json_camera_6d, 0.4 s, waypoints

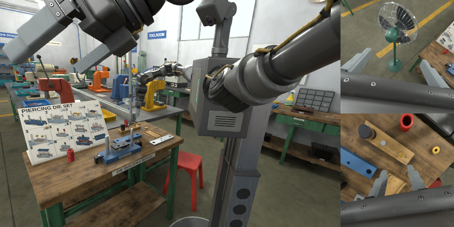R -258 9 1289, -19 94 27, -4 -28 96, 45. L -168 -80 243, -83 53 13, 7 -14 99, 110. Base. Camera 536, 6 -95 -29
{"right": {"position": [-0.258, 0.009, 1.289], "rotation": [-0.982, -0.169, -0.090, -0.039, -0.282, 0.958], "gripper": 0.045}, "left": {"position": [-0.168, -0.080, 0.243], "rotation": [-0.546, -0.834, -0.081, 0.067, -0.140, 0.988], "gripper": 0.110}, "base": [0.000, 0.000, 0.000]}

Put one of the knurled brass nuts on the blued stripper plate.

{"right": {"position": [-0.278, 0.051, 1.448], "rotation": [-0.955, 0.021, -0.294, -0.287, -0.293, 0.912], "gripper": 0.045}, "left": {"position": [-0.168, -0.079, 0.243], "rotation": [-0.547, -0.833, -0.082, 0.066, -0.140, 0.988], "gripper": 0.110}, "base": [0.000, 0.000, 0.000]}
